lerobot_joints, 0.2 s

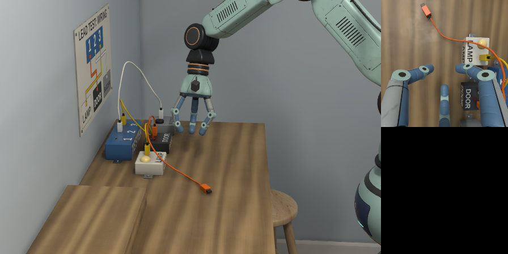R joints 23 29 91 28 59 -10, 501 -123 948, 8 34 -94, 88 -47 -9, 50, tips 0 -33 147, 29 17 146, -28 17 146. Torso joints 249. Base. Camera 384 1512 1557, 7 -94 -34, -100 -7 0
{"j1.pos": 23.0, "j2.pos": 29.0, "j3.pos": 90.7, "j4.pos": 28.1, "j5.pos": 58.7, "j6.pos": -10.2, "grip.pos": 35, "thumb_x.pos": 0.0, "thumb_y.pos": -32.7, "thumb_z.pos": 146.5, "index_x.pos": 28.7, "index_y.pos": 16.6, "index_z.pos": 146.4, "middle_x.pos": -28.3, "middle_y.pos": 16.8, "middle_z.pos": 146.5, "t1.pos": 249.4, "forward.pos": 0.0, "left.pos": 0.0, "turn_left.pos": 0.0}

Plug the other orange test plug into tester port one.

{"j1.pos": 19.2, "j2.pos": 34.3, "j3.pos": 85.3, "j4.pos": 28.1, "j5.pos": 69.3, "j6.pos": 4.6, "grip.pos": 35, "thumb_x.pos": 0.0, "thumb_y.pos": -32.2, "thumb_z.pos": 146.3, "index_x.pos": 28.9, "index_y.pos": 16.4, "index_z.pos": 146.0, "middle_x.pos": -28.2, "middle_y.pos": 16.8, "middle_z.pos": 146.6, "t1.pos": 249.3, "forward.pos": 0.0, "left.pos": -0.1, "turn_left.pos": 0.0}
